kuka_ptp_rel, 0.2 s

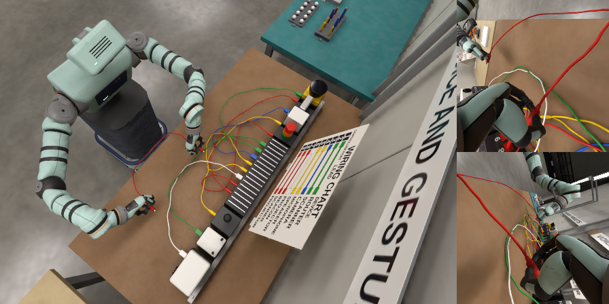R joints 79 71 -28 70 147 -88 -55, 685 -298 82, 43 25 -87, 0 96 27, 2, tips 15 28 90, 15 48 91, 5 38 52. L joints 108 30 -43 69 104 -106 -12, 685 0 82, 42 27 -87, 0 96 30, 2, tips 15 -29 90, 16 -48 92, 5 -38 53. Torso joints 70. Base. Camera 962 -276 1025, -17 33 -93, 81 58 6

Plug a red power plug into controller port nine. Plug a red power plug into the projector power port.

R: GRIP(0.0)
L: GRIP(0.0)
L: SET_thumb({thumb_x -1.0, thumb_y 3.0, thumb_z 2.0})
L: SET_index({index_x -1.2, index_y -2.0, index_z 2.0})
